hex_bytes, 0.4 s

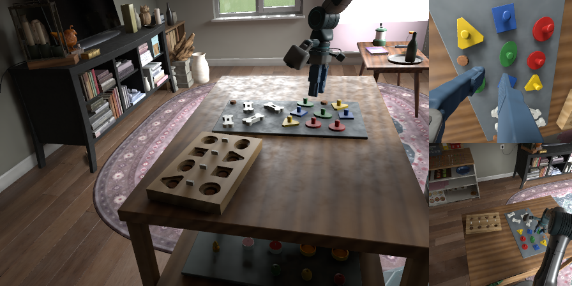R 317 445 1150, -10 99 -11, -65 -15 -75, 31. Base. Camera 529, -4 47 88, 100 8 0

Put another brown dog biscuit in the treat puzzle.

8184ED819804811845A6A800800800
